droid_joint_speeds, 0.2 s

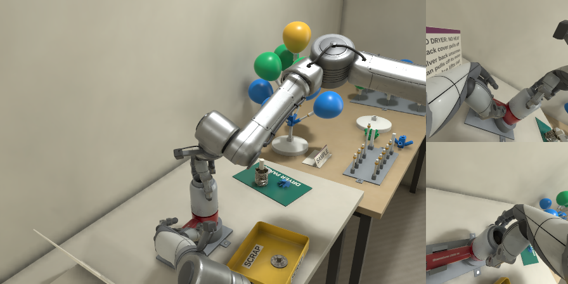R joints 102 19 -98 87 74 -88 130, 693 61 171, 0 1 -100, 77 -64 0, 81, tips 11 2 134, 26 100 136, 7 100 135, -11 43 71. L joints 17 52 -33 119 17 -27 115, 644 188 151, 32 -89 -34, -94 -34 0, 30, tips 13 -19 134, 16 -82 135, 7 -47 81, -11 -43 72. Torso joints 691. Base. Camera 157 702 735, 54 -70 -46, -80 -59 -4

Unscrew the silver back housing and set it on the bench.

[0.00, -0.48, 0.13, -0.95, 0.72, -0.72, 0.91, 0.21, 0.000, 0.000, 0.000, 0.000, 0.000, 0.000, 0.000, 0.000, 0.000, 0.000, 0.000, 0.000, 0.00, 0.00, 0.00, 0.01, 0.00, -0.01, 0.00, 0.71, 0.000, 0.000, 0.000, 0.000, 0.000, 0.000, 0.000, 0.000, 0.000, 0.000, 0.000, 0.000, -0.001, 0.000, 0.000, 0.00]
